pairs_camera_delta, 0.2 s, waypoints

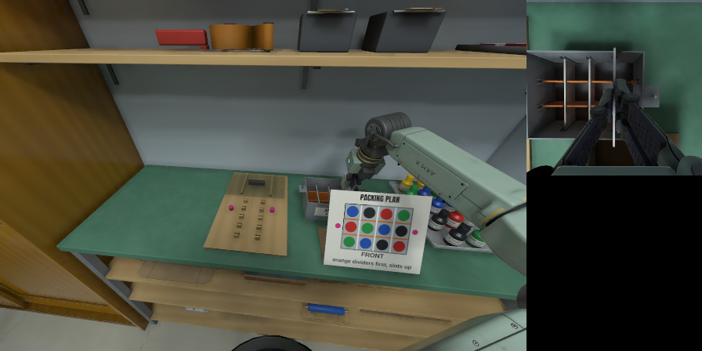R 298 27 635, 4 55 84, 99 7 -9, 2. Base. Camera 527, 0 -80 -60

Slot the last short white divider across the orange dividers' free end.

position x=+0 y=+21 z=+16 grip=-2
